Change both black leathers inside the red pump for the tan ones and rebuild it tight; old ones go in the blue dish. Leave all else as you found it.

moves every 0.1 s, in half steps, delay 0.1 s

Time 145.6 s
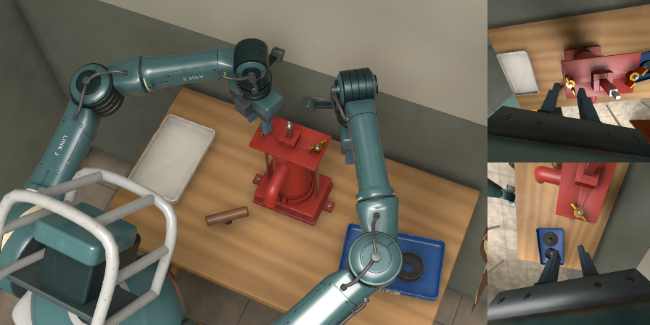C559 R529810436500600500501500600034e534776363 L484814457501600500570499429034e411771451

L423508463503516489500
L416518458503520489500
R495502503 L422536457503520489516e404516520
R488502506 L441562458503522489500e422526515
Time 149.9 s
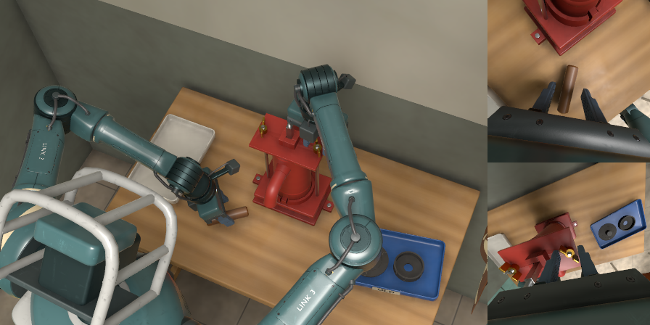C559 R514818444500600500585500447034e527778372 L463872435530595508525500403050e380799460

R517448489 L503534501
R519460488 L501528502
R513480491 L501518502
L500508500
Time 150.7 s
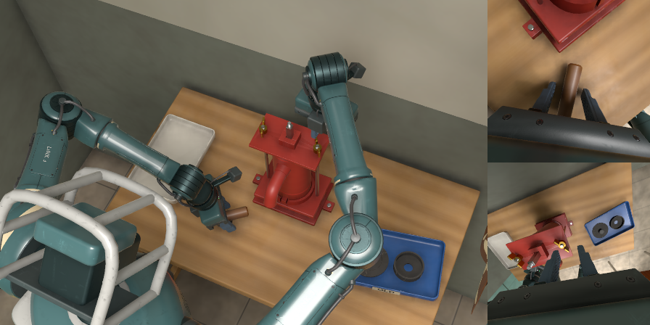C559 R518807442500600500585500447034e527772370 L463879435530595507524500403050e381804459

L500500500500500500460
L500500500500500500464
hold
hold
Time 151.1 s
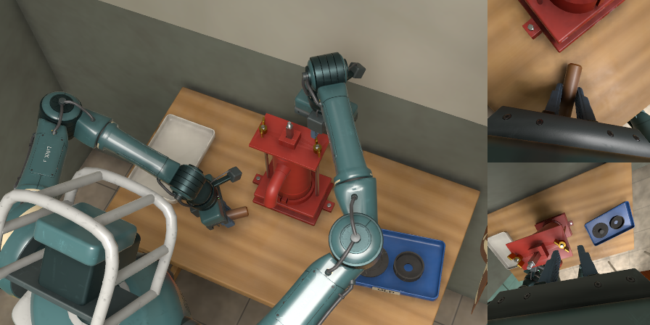C559 R518807442500600500585500447034e527772370 L463879435530595507524500403024e381804459

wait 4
R503500501
hold
hold
hold
R502498499500512504540 L500486500
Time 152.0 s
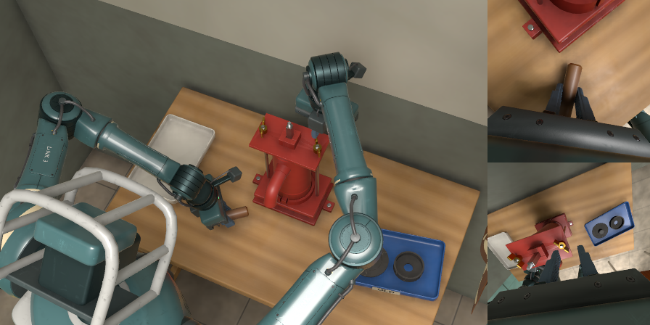C559 R518807442500600500585500447034e527772370 L463879435530595507524500403024e381804459

R503494496503526510540 L500466500
R508490494504546521540 L503436501e494460505
R512484492504564529540 L503412501501502502500
R513480491499576534540 L506396504501504502500
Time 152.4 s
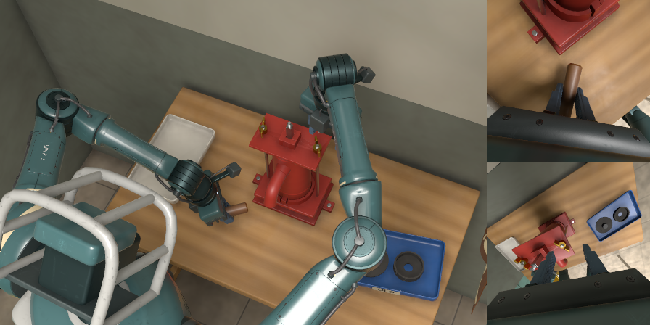C559 R519806441493600502574507433057e529773368 L463872435530595507524500403024e380800460

R513478491495580539540 L512390505500506500500
R513478491490580541535 L514388506500508500500
R515478490486580543500 L514388506500508500500e503444496
R513478491481574541500 L514388506500508500500e502440495
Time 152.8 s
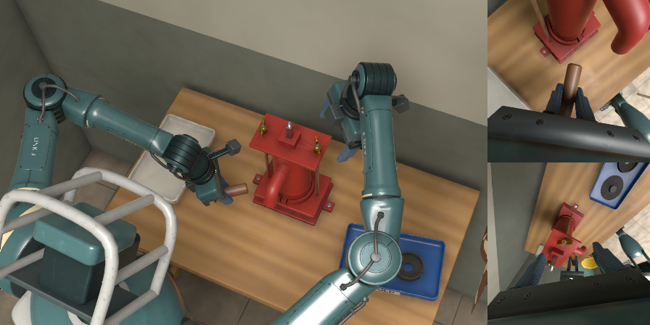C559 R521802440469594511521518404093e534775363 L465849436530595506520500402024e379788460

R512478494480564540500 L514390506500506500500
R509484495482548531500 L514388506500506500500
R507490496488530520500 L514386506500508500500
R504496498494514510500 L517388507500508500500
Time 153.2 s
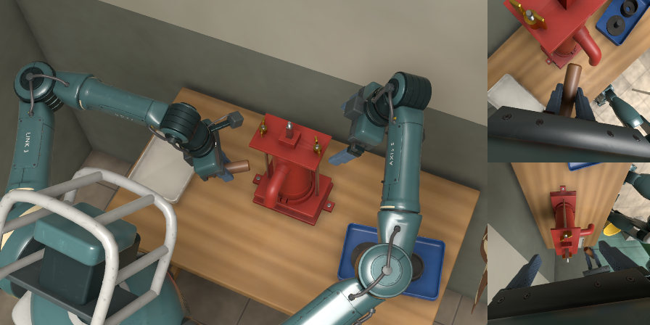C559 R524797438450585518471504404110e537778359 L468825437531595505515500401024e380777459

R500498500 L522390509500506500500
L540400518500506500500
L560414525500506500500
L583446534e574470478
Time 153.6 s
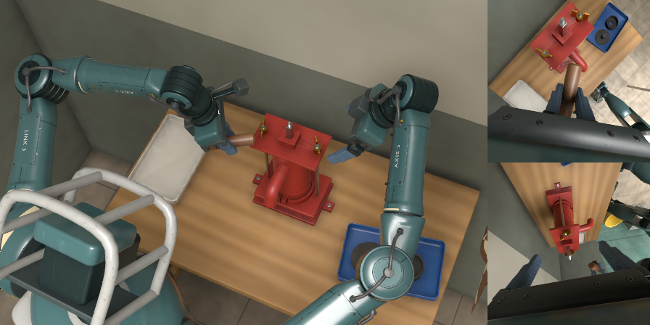C559 R524797438447583519465500406110e538778359 L473801439531595503510500400024e386767456

L596470538
L597486540
L590496539
L565508530
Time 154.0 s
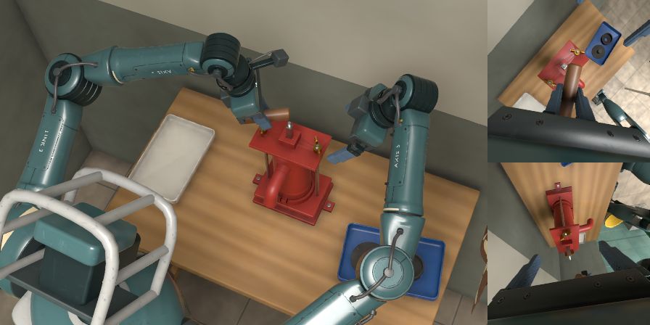C559 R524797438447583519465500406110e538778359 L492793447530595502508499400024e404763451

L538516517
L515516508
L505514504
hold
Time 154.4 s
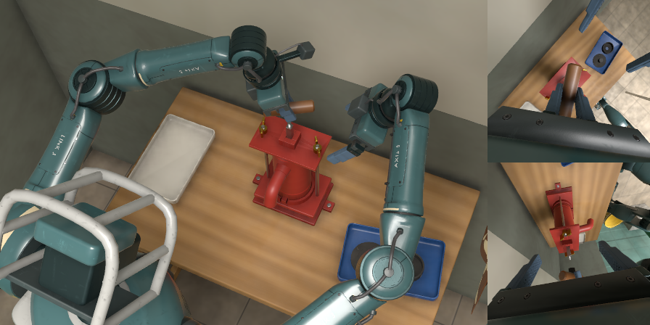C559 R524797438448583519465500406110e538778359 L502795451531595502508500400024e413764447

hold
L500500500
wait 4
L499508498
L499516498
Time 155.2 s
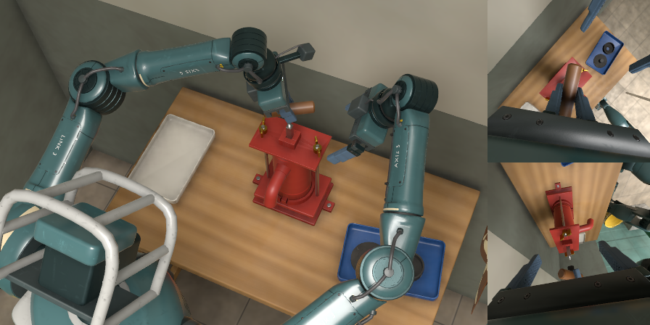C559 R524797438447583519465500406110e538778359 L502796451531595502509500400024e413765448

L498520501
L498516501
L500514500
L500514500
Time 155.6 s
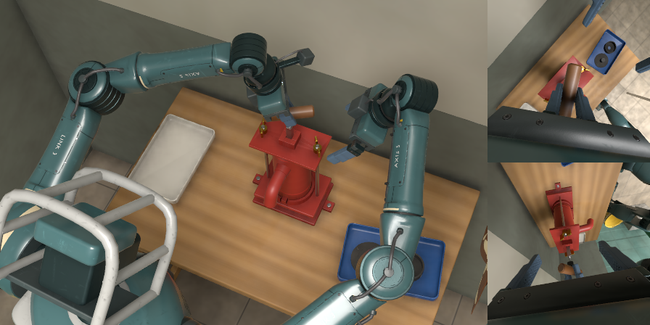C559 R524797438447583519465500406110e538778359 L501800451531595502509500400024e412767449

L500514500
L500512500
L500512500
L500510500
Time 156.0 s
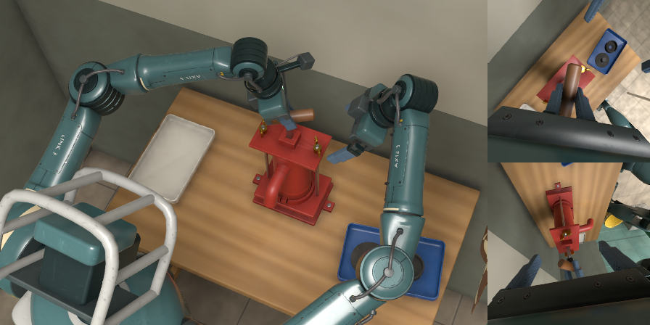C559 R524797438447583519465500406110e538778359 L502803451531595502508500400024e412768449

hold
L500504500
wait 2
L500504500500500500510
L500504500500500500509
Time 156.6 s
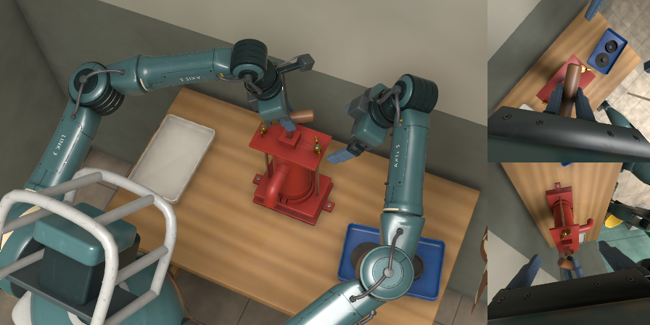C559 R524797438447583519465500406110e538778359 L502803451531595502509500400024e412768450

hold
hold
L500490500
L500478500
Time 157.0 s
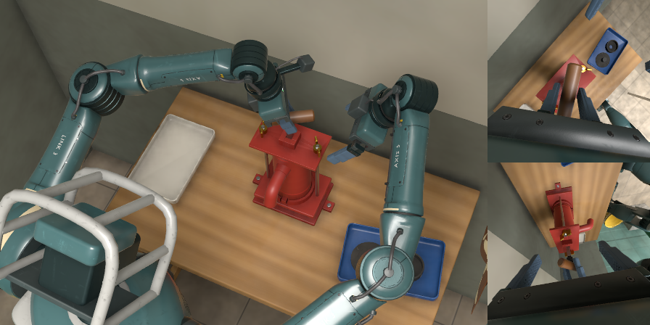C559 R524797438447583519465500406110e538778359 L502804451531595502509500400034e411769450

L500466500
L500460500
L501468488500502500467
L502480470
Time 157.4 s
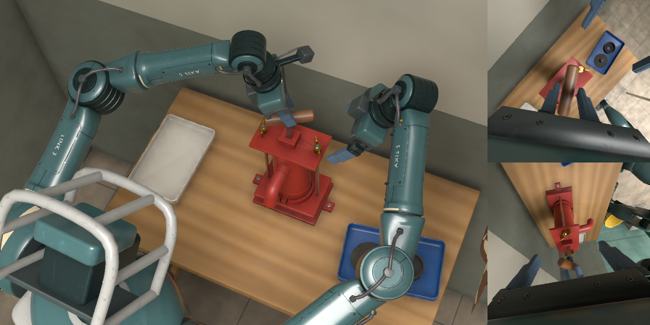C559 R524797438447583519465500406110e538778359 L501797451531595502508500400028e412766448

L504494455
L504502451
L502520461
L502542481
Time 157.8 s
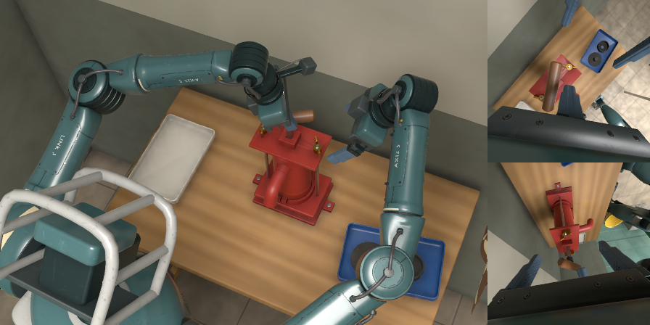C559 R524797438447583519465500406110e538778359 L502796441531595502508500400000e413764447

L487546500
L465526511
L449506528
L450500548
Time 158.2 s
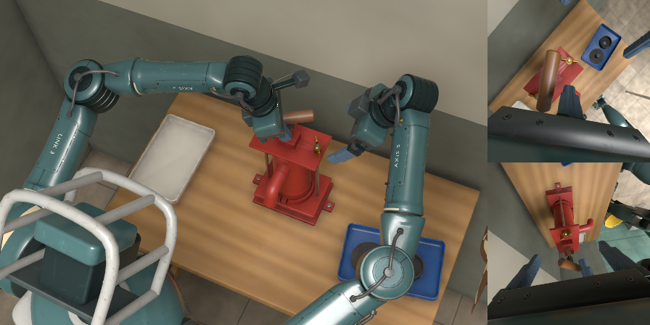C559 R524797438447583519465500406110e538778359 L498803442531595502508500400000e409767450

L474502567
L506502582
L543500575
L575500545
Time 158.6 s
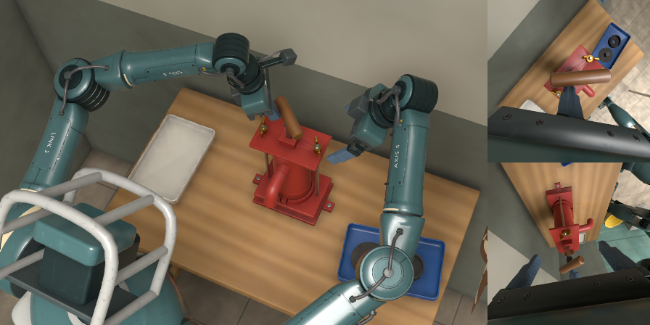C559 R524797438448583519465500406110e538778358 L495803456531595502508499400000e404769453

L586500497
L577500452
L540500424
L497500410
